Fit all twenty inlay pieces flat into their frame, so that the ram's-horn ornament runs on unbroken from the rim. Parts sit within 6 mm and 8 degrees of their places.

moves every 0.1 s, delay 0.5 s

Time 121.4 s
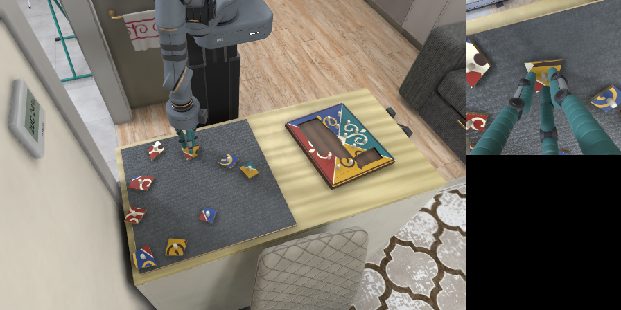C554 R461720421500600500567500574018e464590435

hold
hold
hold
hold
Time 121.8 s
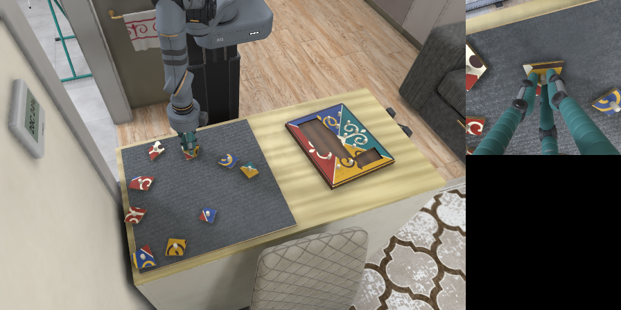C554 R461721420500600500567500574017e464590434

hold
hold
hold
R500498500
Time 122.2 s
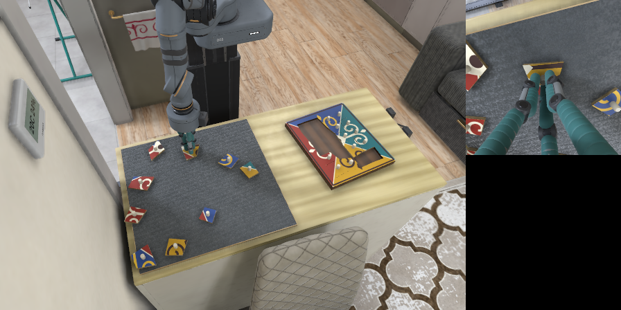C554 R461722420500600500567500574011e464590434

R500494500
R501487500
R504481501500501500500
R514478500500504500500
R526478499500508500500
R542482499501512500500
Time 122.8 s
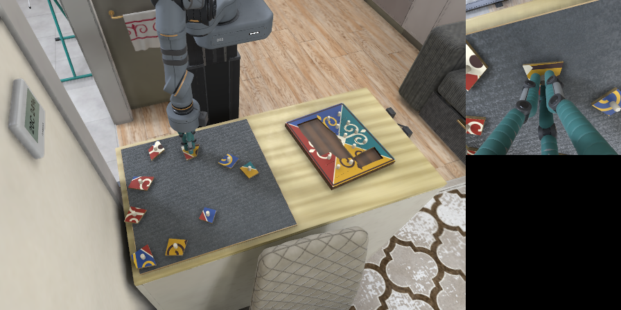C554 R461721420500600500567500574010e464589435

R555488499501515500500
R563494499500517500500
R566498498500519499500
R567500498500520499500
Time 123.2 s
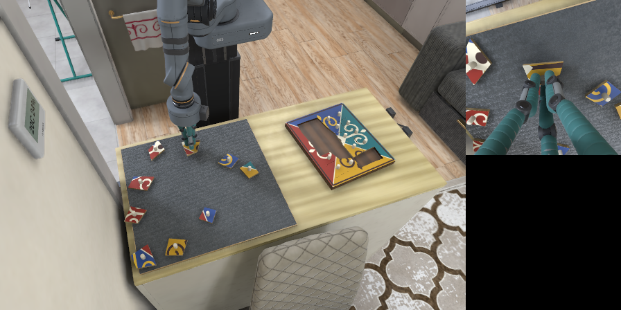C554 R465713420500600499570501571010e469582441

R567501499500520499500
R567500499500520499500
R567500499500520499500
R566500498499519499500
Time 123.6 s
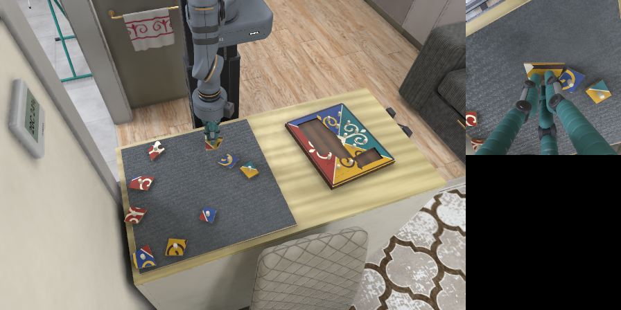C554 R489708420499600500585501553010e490580442

R566500498499519500500
R567500498500519500500
R567500499500520499500
R566500498499520499500
